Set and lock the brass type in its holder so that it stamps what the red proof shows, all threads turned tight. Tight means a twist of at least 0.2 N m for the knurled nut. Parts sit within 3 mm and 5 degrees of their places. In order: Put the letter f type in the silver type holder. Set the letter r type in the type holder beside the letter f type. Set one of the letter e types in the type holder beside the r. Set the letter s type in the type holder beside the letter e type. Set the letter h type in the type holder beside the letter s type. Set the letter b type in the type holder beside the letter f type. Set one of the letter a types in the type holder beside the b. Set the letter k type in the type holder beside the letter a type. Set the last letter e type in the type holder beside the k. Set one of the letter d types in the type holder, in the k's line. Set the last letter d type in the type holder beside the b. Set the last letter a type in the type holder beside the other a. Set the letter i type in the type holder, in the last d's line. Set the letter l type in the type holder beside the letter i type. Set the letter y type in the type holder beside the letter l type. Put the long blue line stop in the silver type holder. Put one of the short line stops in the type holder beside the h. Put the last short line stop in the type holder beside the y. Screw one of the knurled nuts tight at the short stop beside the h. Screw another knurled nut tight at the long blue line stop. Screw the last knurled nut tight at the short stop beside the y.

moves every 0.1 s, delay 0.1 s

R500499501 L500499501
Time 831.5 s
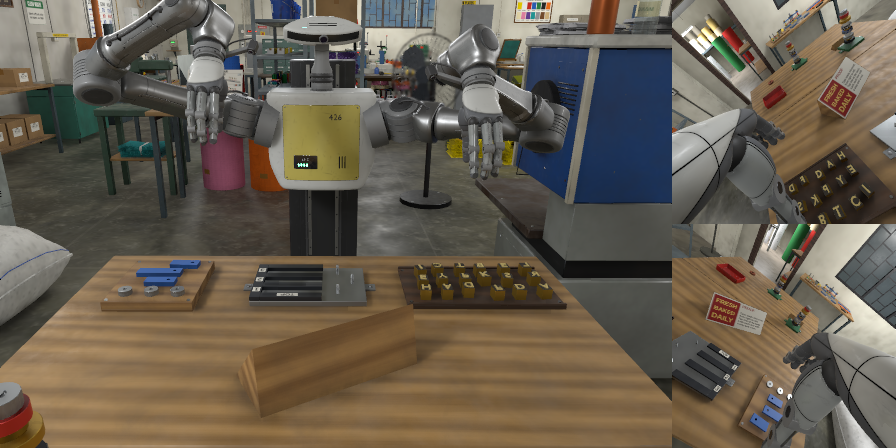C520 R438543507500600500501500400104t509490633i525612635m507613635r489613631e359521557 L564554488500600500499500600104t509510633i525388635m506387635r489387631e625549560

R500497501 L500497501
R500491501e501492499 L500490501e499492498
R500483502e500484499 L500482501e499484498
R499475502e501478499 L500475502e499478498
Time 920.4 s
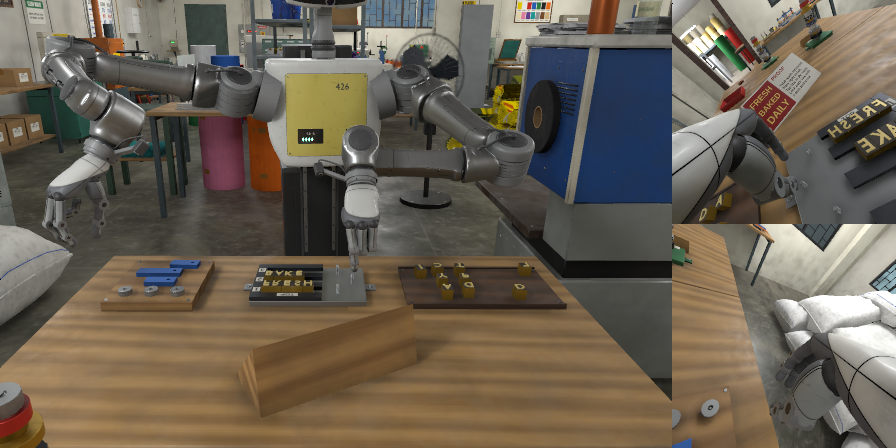C520 R380586471500600500431500428029t515528634i525573635m507573635r489544572e345511557 L517601478499600497494503600014t515470634i517428635m507452575r489456570e604558535

L577499492500500499500m500500502e554483541
L578500491m500500502e549481543
L577502492m500500502
L577503492m500500502
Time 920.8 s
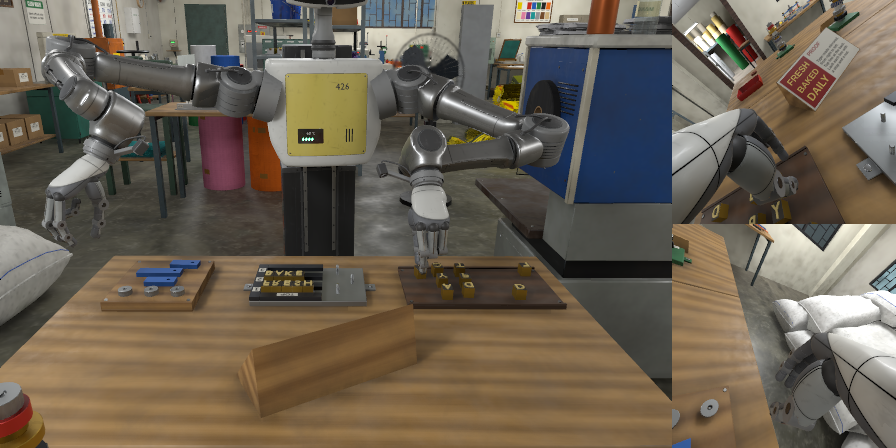C520 R380586471500600500431500428029t515528634i525573635m507573635r489544572e345511557 L549601475500600497495503600014t515470634i517428635m507453577r489457571e626550553

L576505492m500500502
L574505492500500499500m500500502
L562504494e517483527
L543502496
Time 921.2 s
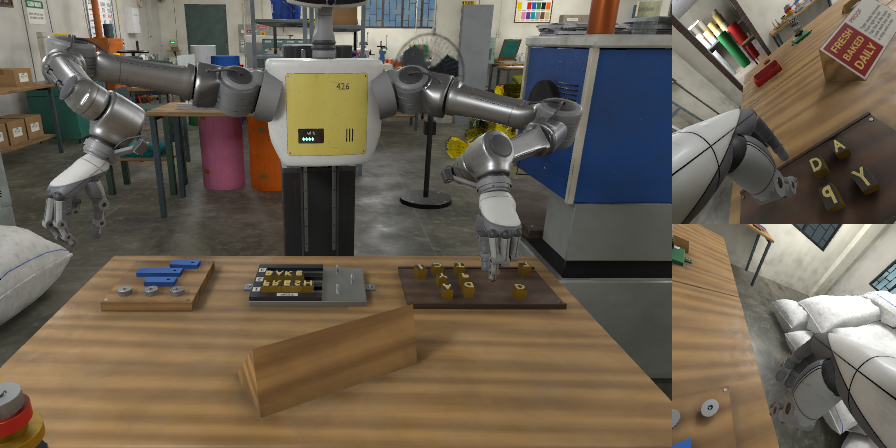C520 R380586471500600500431500428029t515528634i525573635m507573635r489544572e345511557 L581603472500600498495502600014t515470634i517428635m507453579r489457571e636543569

L523500498
L509500500
hold
hold
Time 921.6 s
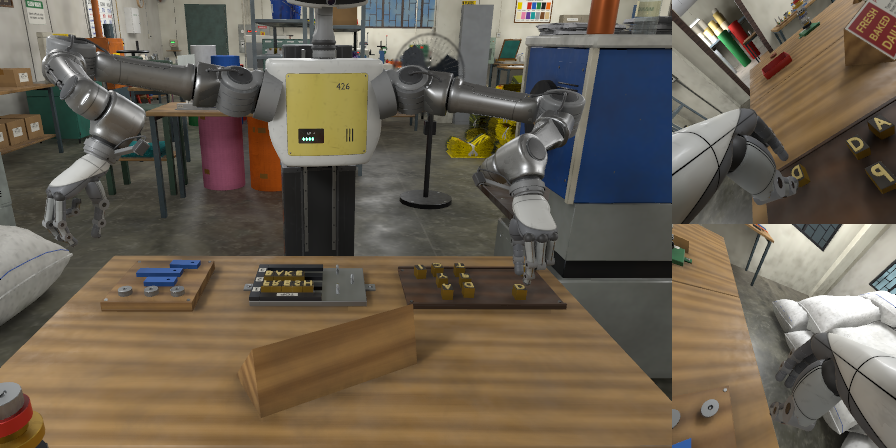C520 R380586471500600500431500428029t515528634i525573635m507573635r489544572e345511556 L590604471500600497495503600014t515470634i517428635m507453580r489457571e638542572

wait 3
L499500501
hold
L499499501
hold
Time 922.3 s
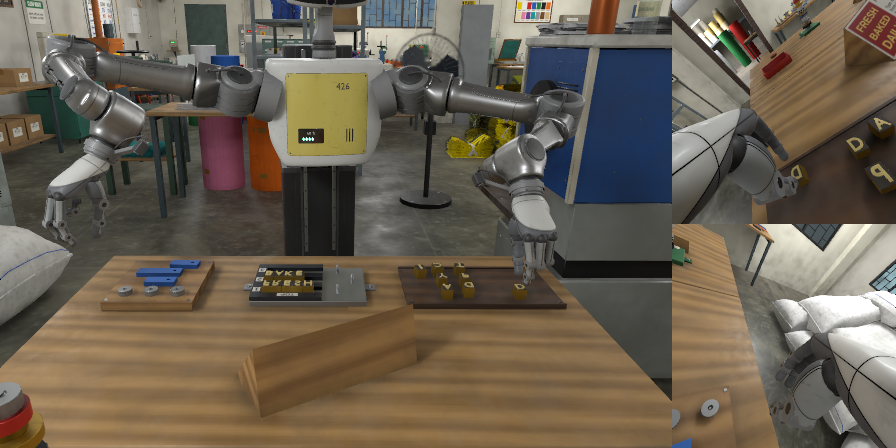C520 R380586471500600500431500428029t515528634i525573635m507573635r489544572e345511556 L589604471500600497495503600014t515470634i517428635m507453580r489457571e637542571

hold
L501506500
L501512500501499501500
L501514501
